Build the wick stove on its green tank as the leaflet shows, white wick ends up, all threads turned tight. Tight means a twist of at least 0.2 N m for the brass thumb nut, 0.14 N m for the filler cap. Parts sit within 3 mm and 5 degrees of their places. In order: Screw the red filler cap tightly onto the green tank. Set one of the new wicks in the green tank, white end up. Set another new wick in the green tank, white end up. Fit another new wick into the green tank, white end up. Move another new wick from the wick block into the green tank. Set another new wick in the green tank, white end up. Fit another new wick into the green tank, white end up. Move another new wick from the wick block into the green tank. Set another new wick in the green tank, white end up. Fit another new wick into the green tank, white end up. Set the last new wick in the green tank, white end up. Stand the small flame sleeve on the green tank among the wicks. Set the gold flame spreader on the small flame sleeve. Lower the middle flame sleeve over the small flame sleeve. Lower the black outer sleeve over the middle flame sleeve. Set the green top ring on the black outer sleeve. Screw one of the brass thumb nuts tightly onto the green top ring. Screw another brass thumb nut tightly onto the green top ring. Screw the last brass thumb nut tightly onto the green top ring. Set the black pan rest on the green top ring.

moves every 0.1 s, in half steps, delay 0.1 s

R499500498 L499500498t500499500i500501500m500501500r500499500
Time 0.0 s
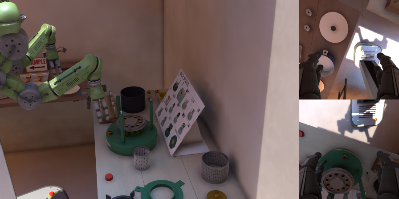C529 R435711604500600500451500587126t518426647i518574647m482574647r482426647e366675582 L353712728500600500549500413126t518574647i518426647m482426647r482574647e314676667

Rt500506500i500494500m500494500r500506500 L501498502500510500500t500494500i500506500m500506500r500494500
Rt500512500i500489500m500489500r500511500 L505498506500524500500t500488500i500512500m500512500r500488500
Rt500511500i500489500m500489500r500511500 L511496512500546500500t500489500i500512500m500512500r500488500
Rt500509499i500490499m500490499r500510499 L519494519500568500500t500491500i500511500m500511500r500489500
Rt500506500i500489500m500489500r500511500 L522492524502582499500t500494500i500511500m500511500r500489500
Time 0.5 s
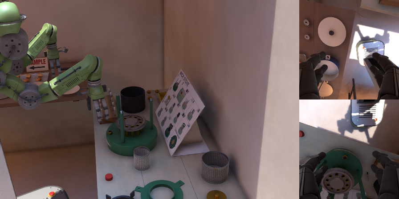C529 R435711604500600500451500587108t518438647i518562647m482562647r482438647e366675582 L355711730499600500527500404107t518562647i518439647m482439647r482561647e315675669

Rt500505500i500489500m500489500r500511500 L525492524502590499500t500495500i500511500m500511500r500489500
Rt500505500i500488500m500488500r500512500 L525492524500592500500t500495500i500511500m500511500r500489500
R497498500t500507500i500489500m500489500r500511500 L525492524500592500500t500493500i500511500m500511500r500489500
Rt500508500i500489500m500489500r500511500 L524492527502592499500t500492500i500511500m500511500r500489500
Rt500508500i500488500m500488500r500512500 L523494525502592499500t500491500i500505500m500505500r500495500
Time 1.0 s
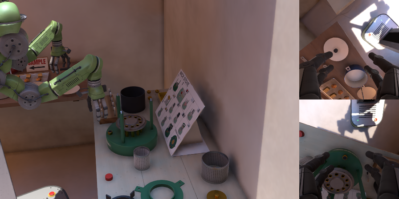C529 R435711604500600500451500587082t518448647i518546647m482546647r482454647e366675582 L362710736499600500448499414081t518552647i518455647m482455647r482545647e320670675

Rt500508500i500488500m500488500r500512500e500502500 L523492525500592500500t500491500i500505500m500505500r500495500e516472523
Rt500509500i500495500m500495500r500505500 L525492524500594500500t500491500e518480524
Rt500509500i500495500m500495500r500505500 L525492524502594499500t500502500
R499500498t500511500i500496500m500496500r500504500 L525494524502592499500t500493499i500516498m500516498r500484498
Rt500503500i500493499m500493499r500507499 L523490525500592500500t500497500i500501500m500501500r500499500e520490527
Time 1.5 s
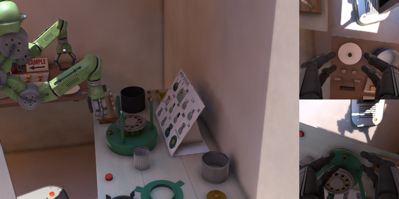C529 R435711604500600500451500587054t518463647i518533647m482533647r482467647e366675582 L369708744500600500401500489063t518543647i518464647m482464647r482536647e326664683

Rt500512497i500478494m500478494r500522494 L523492525500592500500t500491499i500509499m500509499r500491499e520490527
Rt500504500i500499500m500499500r500501500 L525492524500592500500t500499500i500493500m500493500r500507500
Rt500510498i500492498m500492498r500508498 L525492524502592499500i500495500m500495500r500505500
Rt500498501i500511502m500511502r500489502 L525492524502592499500
L525492524502592499500
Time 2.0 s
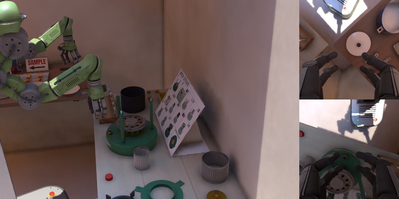C529 R435711604500600500451500587033t518473645i518522645m482522645r482478645e366675582 L375707750500600500420500560057t518537646i518464646m482464646r482536646e330661689

Ri500508502m500508502r500492502 L525492524500594500500
L523492525500594500500
L525492524502592499500
L525492524502592499500
L525492524500592500500
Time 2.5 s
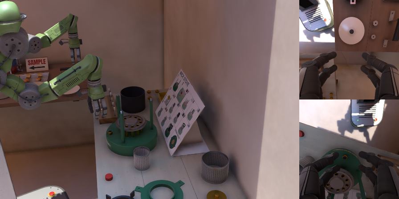C529 R435711604500600500451500587045t518469646i518531647m482531647r482469647e366675582 L382705757500600500492500600059t518537647i518462646m482462646r482538646e336654696

L523492525500592500500
L525492524502592499500
L524492522502588499500
L519492519502574499500e517494520
L512494513502554499500
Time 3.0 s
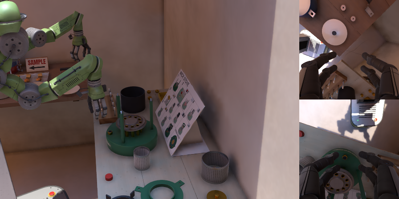C529 R435711604500600500451500587046t518469646i518531647m482531647r482469647e366675582 L389703764500600500566501575059t518537647i518462646m482462646r482538646e341648702

L506496508502532499500
hold
hold
L498498497500500500500
hold
hold
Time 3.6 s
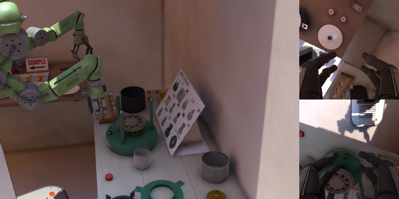C529 R435711604500600500451500587046t518469646i518531647m482531647r482469647e366675582 L390703765500600500580500560059t518537647i518462646m482462646r482538646e343648704

hold
hold
R498498497 L498498497
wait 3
B500496496
B499487487
B497474474
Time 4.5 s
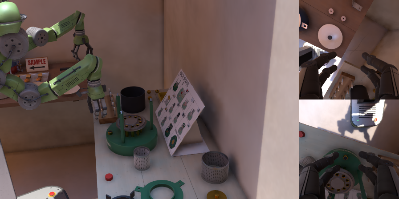C529 R435711602500600500451500587046t518469646i518531647m482531647r482469647e366675581 L392703764500600500581500559059t518537647i518462646m482462646r482538646e344648704

B496461462
B494451452
B493444446
B492440442
B493441443
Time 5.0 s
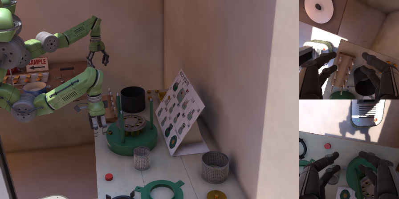C529 R440711562500600500466500594046t518469646i518531647m482531647r482469647e368675556 L423703728500600500589500546059t518537647i518462646m482462646r482538646e363648680

B493445446
B494453452
B495462462
B497474473
B499486487
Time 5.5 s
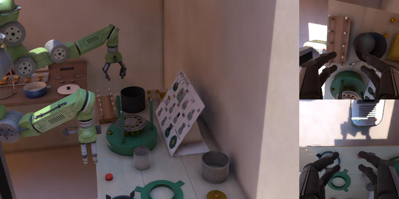C529 R438711516500600501483499599046t518469646i518531647m482531647r482469647e365675519 L451702683500600501596500529059t518537647i518462646m482462646r482538646e386648643

hold
hold
hold
hold
hold
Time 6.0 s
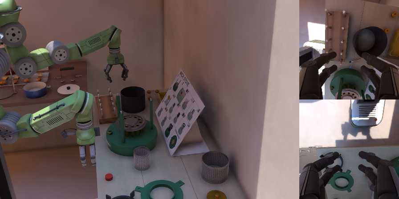C529 R438711516500600500484500599046t518469646i518531647m482531647r482469647e365675518 L452703683500600500596500529059t518537647i518462646m482462646r482538646e386648642

hold
hold
hold
hold
R501508512500484500500
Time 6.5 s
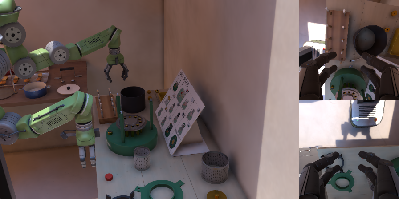C529 R438711515500600500484500599046t518469646i518531647m482531647r482469647e365675518 L452703682500600500596500529059t518537647i518462646m482462646r482538646e386648641

R506520518500466500500
R511536529500442500500e503506500
R515548538500424500500e502502503
R517556547502412499500e505506504
R519558550502406499500e511512505
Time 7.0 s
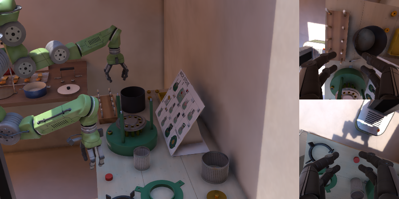C529 R441719522499600500442500581046t518469646i518531647m482531647r482469647e366676519 L452703682500600500596500529059t518537647i518462646m482462646r482538646e386647641

R520558552500404497500
R519558550500406497500
R518558551502406499500
R518558551502406499500
R517554547502410499500
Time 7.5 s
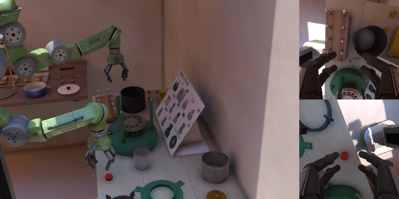C529 R446735536499600499400499510046t518469646i518531647m482531647r482469647e371679520 L452703682500600500596500529059t518537647i518462646m482462646r482538646e386647641

R517550540502420499500
R510544527500446497500
R503538515500470497500
R501522504
R500506500502496499500
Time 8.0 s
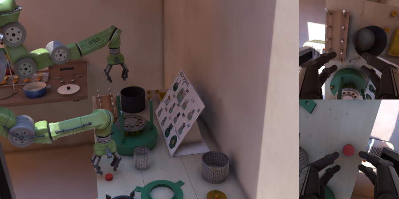C529 R449747544500600499408499460046t518469646i518531647m482531647r482469647e375682522 L452703682500600500596500529059t518537647i518462646m482462646r482538646e386647641

hold
hold
R498514497
R499528496t500502500i500497500m500497500r500503500
R499530496t500508500i500491500m500491500r500509500
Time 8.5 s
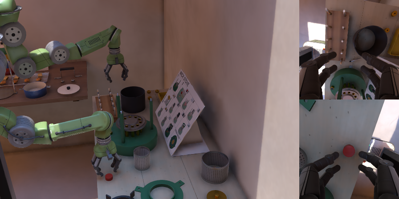C529 R449749544500600500409500459045t518469646i518531647m482531647r482469647e375682522 L452703682500600500596500529059t518537647i518462646m482462646r482538646e386647641

R499524498t500511500i500488500m500488500r500512500
R499514498t500511500i500489500m500489500r500511500
R499506498t500503499i500494498m500494498r500506498
Rt500507497i500486494m500489495r500511495
Rt500513495i500478491m500483492r500518492
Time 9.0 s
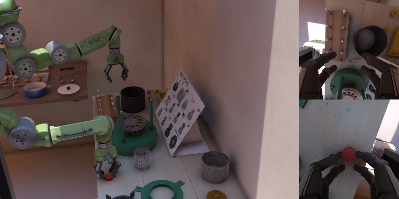C529 R449754543500600500409500459029t518477647i518522647m482518646r482482646e375684522 L452703682500600500596500529059t518537647i518462646m482462646r482538646e386647641

Rt500515494i500478491m500484493r500516493
Rt500518494i500477492m500488496r500512496
hold
hold
R496488501500498500500i500476491
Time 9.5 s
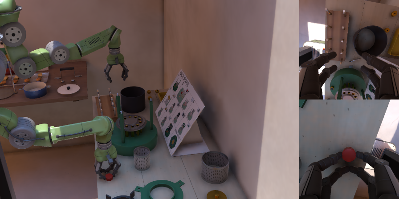C529 R449754543500600500409500459026t518479646i518521646m482506642r482494642e375684522 L452703682500600500596500529059t518537647i518462646m482462646r482538646e386647641

R495476506500494500500
R487470527500476500500
R477472546500458500500
R467468566500440500500
R462464580500428500500
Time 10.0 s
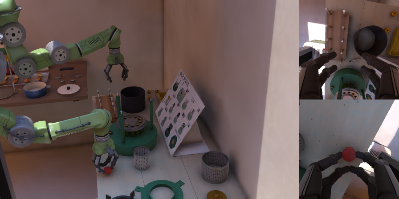C529 R446748550500600500419500441026t518479646i518521646m482506642r482494642e374682523 L452703682500600500596500529059t518537647i518462646m482462646r482538646e386647641

R458462588501422502500
R458462588501420502500
R459464587501420502500
R461464585501422502500
R471462586501422502500
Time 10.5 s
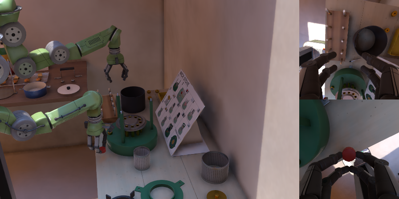C529 R436738573500600499478499403026t518479646i518521646m482506642r482494642e374678527 L452703682500600500596500529059t518537647i518462646m482462646r482538646e386647641

R482464585503422500500
R512468581503422500500
R535474576501422502500
R548476566500430500500
R544482554502442499500
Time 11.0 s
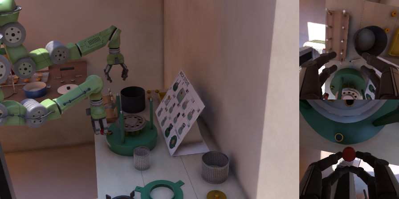C529 R438730595500600499546499411026t518479646i518521646m482506642r482494642e382672539 L451703682500600500596500529059t518537647i518462646m482462646r482538646e386647641

R530494535503462500500
R515506517503480500500
R502508503
R499502498
hold
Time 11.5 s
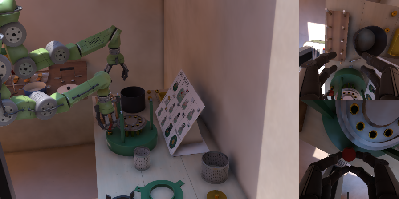C529 R444730602500600500566500425026t518479646i518521646m482506642r482494642e389668547 L451703682500600500596500529059t518537647i518462646m482462646r482538646e386647641

hold
hold
hold
hold
R499498496
hold
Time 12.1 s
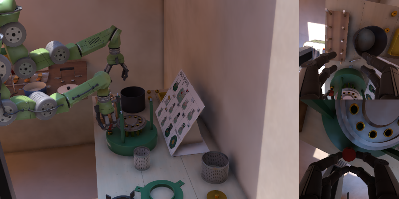C529 R444730602500600500566500425026t518479646i518521646m482506642r482494642e389668547 L452703682500600500596500529059t518537647i518462646m482462646r482538646e386647641

hold
hold
R496512498
R496522498
R496524498
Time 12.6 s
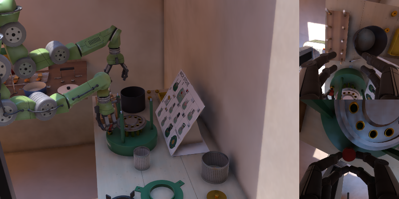C529 R444732602500600500566500425026t518479646i518521646m482506642r482494642e389668546 L452703682500600500596500529059t518537647i518462646m482462646r482538646e386647641

R499520498
R499518498
R499516498499500498500
hold
R499502498
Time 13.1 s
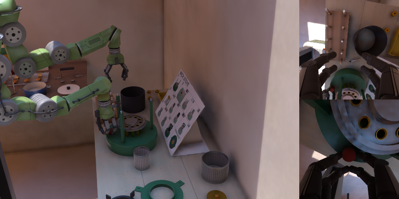C529 R444737602500600500566499425026t518479646i518522646m482506642r482494642e389670547 L451703682500600500596500529059t518537647i518462646m482462646r482538646e386647641

hold
hold
R497502502500532500500
R493502508500566500500
R493502510500582500500
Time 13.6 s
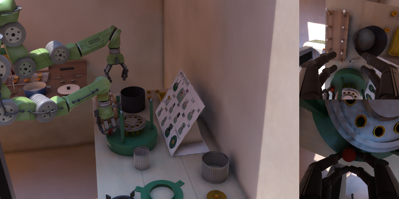C529 R443737602501600500554499416026t518479646i518522646m482506642r482494642e389671547 L451703682500600500596500529059t518537647i518462646m482462646r482538646e386647641

R495502511500584500500
R497502512501586502500
R498502511501586502500t500512496i500481494m500494497r500506497
R501502512500584500500t500504499i500493498m500498499r500502499
R503502510500572500500t500499500i500501500m500501500r500499500
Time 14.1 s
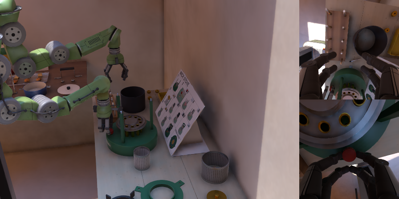C529 R443737605500600500482500402027t518479646i518522646m482506642r482494642e390673549 L451703682500600500596500529059t518537647i518462646m482462646r482538646e386647641

R500500500500516500500t500499500m500501500r500499500
R497498490500452500500t500498500i500501500m500502500r500498500
R495496484500418500500t500497500i500501500m500502500r500498500
R498496484500412500500t500494500i500504500m500508501r500492501
R500498483500410500500i500506499m500515503r500485503
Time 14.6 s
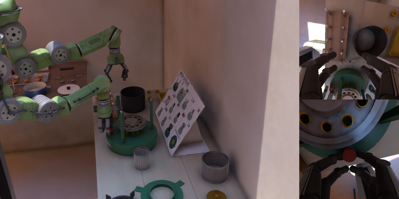C529 R443737605500600499500499400033t518476646i518525647m482509642r482491642e390673549 L452703682500600500596500529059t518537647i518462646m482462646r482538646e386647641

R501498484500410500500t500503500i500496499m500507504r500493504
R502498486501410502500t500509500i500492500
R505498489501422502500t500510501i500489501m500499502r500501502
R502500496500482500500t500504501i500500501m500499501r500501501
R495500504499548498500t500504498i500492497m500494498r500507498
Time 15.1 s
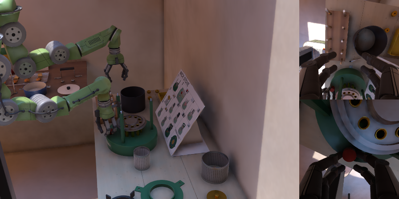C529 R444737602500600500567500426029t518479647i518523648m482518646r482482647e389671547 L452703682500600500596500529059t518537647i518462646m482462646r482538646e386647641

R493500508500584500500t500510495i500484493m500485494r500515494
R494500509500590500500t500514493i500478491m500481491r500519491
R497498512500590500500t500515494m500485493r500515493
R497498512502590499500t500512496i500484495m500493497r500507497
R499498513502590499500t500503499i500494499m500499500r500501500
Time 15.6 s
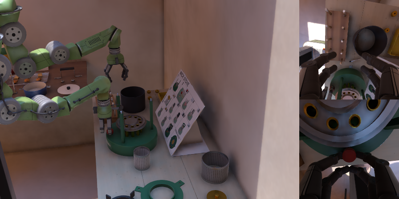C529 R443737605500600499500499400026t518479646i518522646m482506642r482494642e390673548 L452703682500600500596500529059t518537647i518462646m482462646r482538646e386647641

R500498510502578499500t500499500i500501500m500503501r500497501
R498496501500518500500t500498500i500501500m500503501r500497501
R496498491500452500500t500497500i500501499m500504500r500496500
R497498485500418500500t500497500i500501499m500504500r500496500
R498498484500410500500t500494500i500505499m500509501r500491501
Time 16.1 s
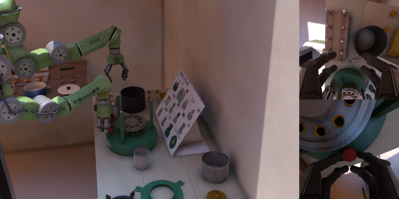C529 R443737605500600500484500401032t518476646i518525646m482510643r482491643e390674549 L452703682500600500596500529059t518537647i518462646m482462646r482538646e386647641

R500498483500410500500t500496500i500507500m500514503r500486503
R501500484500410500500t501503501i500499501m500505504r500495504
R504500485500410500500t501510501i500490501
R506500488500422500500t500510500m500498501r500502501
R502498496500482500500i500495500m500498500r500502500e504486502 Le503502500
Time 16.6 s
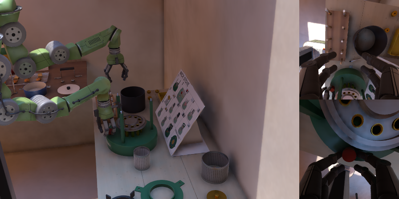C529 R444737602500600500560500420030t519478647i518524647m482519647r482482647e389672547 L452703682500600500596500529059t518537647i518462646m482462646r482538646e386647641

R495500504500548500500t500505498i500495498m500495498r500505498
R491500509500582500500t500511496i500486495m500487495r500513495
R493498510500590500500t500517493i500478491m500480491r500520491
R495498511500590500500t500518493i500476490m500482492r500518492
R498498511502590499500t500513495i500482493m500492496r500508496
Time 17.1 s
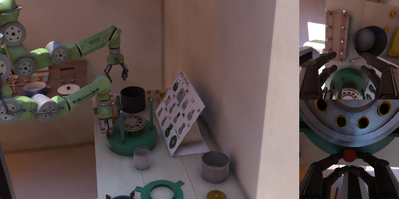C529 R443737604500600500516500401026t518480647i518522646m482506642r482494642e390672548 L452703682500600500596500529059t518537647i518462646m482462646r482538646e386648641

R498498511502590499500t500504499i500494499m500500501r500500501
R500498510500578500500t500499501i500501501m500504502r500496502
R498498501500518500500t500498500i500502500m500505501r500495501
R496498491500454500500t500498500i500502500m500505501r500495501
R495498484500418500500t500497499i500502499m500505500r500495500
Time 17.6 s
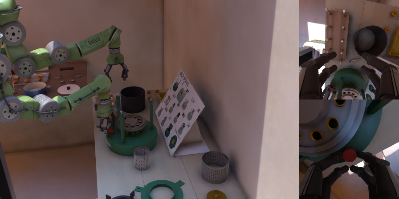C529 R443737606500600500469500405031t518478647i518525647m482510643r482491643e391673550 L452703682500600500596500529059t518537647i518462646m482462646r482538646e386648641

R497498482500410500500t500495500i500505500m500509501r500491501
R501498484500410500500t500494500i500505500m500513502r500487502
R502498486500410500500t500504500i500496500m500503503r500497503
R504500485500410500500i500489500m500500503r500500503
R505500486500416500500m500498501r500502501
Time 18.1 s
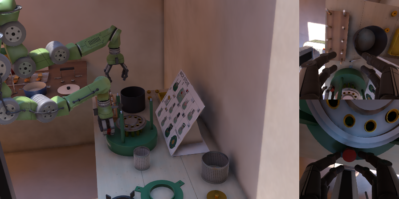C529 R443737603500600500547500412035t518475647i518527647m482520646r482480646e390672547 L452703682500600500596500529059t518537647i518462646m482462646r482538646e386648641

R504498492500446500500t500506500i500494500m500498500r500502500
Rt500507498i500492497m500492497r500508497
Rt500513495i500483493m500484494r500516494
Rt500517493i500476490m500479491r500521491
R499498498502506499500m500485493r500515493
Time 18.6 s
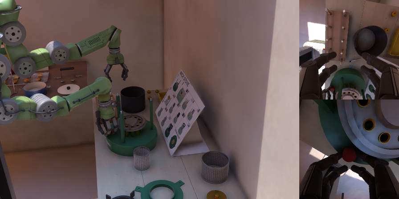C529 R444737602500600500572500431027t518479647i518522647m482506642r482494642e390671547 L452703682500600500596500529059t518537647i518462646m482462646r482538646e386648641

R496498501502536499500t500517494i500476491m500490496r500511496
R492498506500568500500t500516494i500477491m500491496r500509496
R493498510500586500500i500478492m500492497
R495498511500590500500t501515495i500479492m500493497r500507497
R495498511500590500500t501514495i500480493r500506497
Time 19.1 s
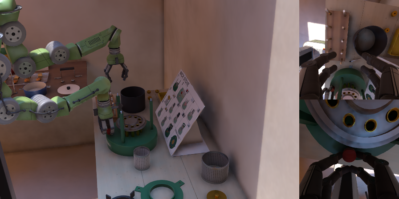C529 R443738603500600500532500405026t518480647i518522647m482506642r482495642e389672547 L452703682500600500596500529059t518537647i518462646m482462646r482538646e386648641

R498498511502590499500t500510496i500485495m500495498r500504498
R501498512502590499500t500504499i500495499m500498500r500502500
R500498510500578500500t499500500i500501500m500501500r500500499
R498498501500518500500t500499500i500501500m500501500r500499500
R496498491500452500500t500498500i500501500m500502500r500498500
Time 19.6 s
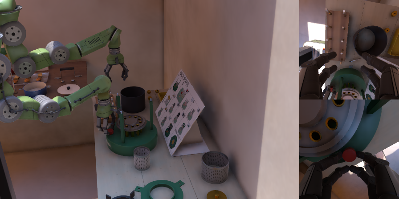C529 R443738607500600500460500408029t518478647i518524647m482508643r482493643e391673550 L452703682500600500596500529059t518537647i518462646m482462646r482538646e386648641

R495498484500416500500t500497500i500501500m500502500r500498500
R497498482500410500500t500494500i500504500m500508501r500492501
R500500483500410500500t500494499i500506499m500515502r500484502
R502500486500410500500t501505499i500495499m500507503r500492503
R505498486500410500500t501506500i500494500r500497503
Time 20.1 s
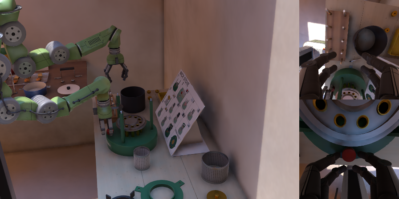C529 R443738603500600500532500405040t518472647i518529647m482518645r482483644e389673548 L451703682500600500596500529059t518537647i518462646m482462646r482538646e386648641

R505498486500422500500t500510500i500489500
R501498494500482500500t500505500i500499500
R494500505500548500500t500505498i500492497m500494498r500507497
R491500509500584500500t500511495i500484493m500485494r500515493
R493500510500590500500t500516493i500475490m500479491r500521490
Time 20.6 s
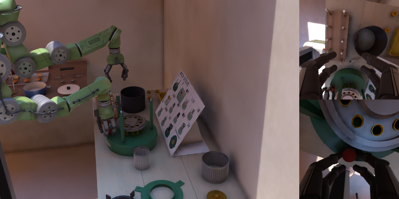C529 R443738603500600500547500412028t519479647i518523647m482515645r482486645e390672547 L452703682500600500596500529059t518537647i518462646m482462646r482538646e386648641

R495498511502590499500i500477491m500484493r500515493
R497498512502590499500t500513496i500481494m500492497r500508497
R498498511500590500500t500504499i500494499m500499500r500501500
R500496510500578500500t500499500i500501500m500503501r500498501
R498498501500518500500t500498500i500501500m500503500r500497500
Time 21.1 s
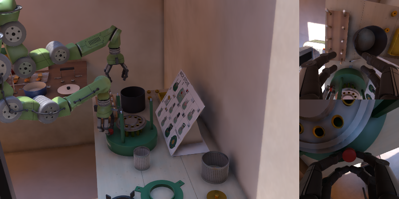C529 R443738606500600500469500405028t519479646i518523647m482507643r482494642e390674549 L452703682500600500596500529059t518537647i518462646m482462646r482538646e386648641

R496498491500452500500t500498500i500502500m500504500r500496500
R497498485500416500500t500497500i500502500r500496500
R498498484500410500500t500495500i500505500m500509502r500491502
R501498484500410500500m500514503r500486503
R503500483500410500500t500503500i500496500m500505504r500495504
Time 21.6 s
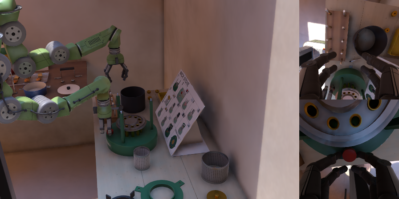C529 R443737604500600500516500401038t519474646i518528647m482514644r482486643e390673548 L452703682500600500596500529059t518537647i518462646m482462646r482538646e386648641

R504500485500410500500t500508500i500490500r500499503
R505498489500424500500t500507500i500489500m500497501r500502502
R499498496500482500500t500505500i500494500r500502500
R494500502500548500500t500505498i500492497m500492497r500507497
R491500509502582499500t500512495i500483493m500484493r500515493
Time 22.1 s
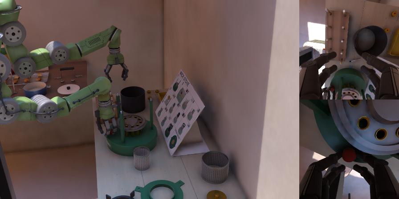C529 R444737602500600500560500420029t519478647i518523648m482517647r482483647e390672547 L452703682500600500596500529059t518537647i518462646m482462646r482538646e386648641

R493500510502590499500t500517493i500476489m500478490r500521490
R494498512500590500500t500516494m500484493r500516493
R497498512500590500500t500513496i500481494m500492497r500509497
R498498511500590500500t500504499i500494499m500498500r500502500
R500496510502578499500t500499500i500501500m500502500r500498500
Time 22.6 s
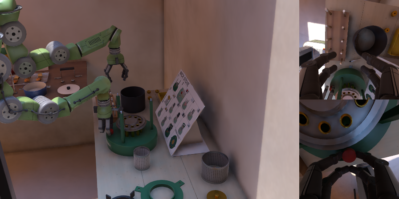C529 R443738606500600499476500403027t519479646i518522647m482506642r482494642e390674549 L452703682500600500596500529059t518537647i518462646m482462646r482538646e386648641

R498498501502518499500t500498500i500501500m500503500r500497500
R494498492500452500500t500498500i500502500m500503500r500497500
R495498486500418500500t500498500i500502500m500503500r500497500
R498498484500410500500t500495499i500505499m500509501r500491501
R503498483500410500500t500495500m500515503r500486503
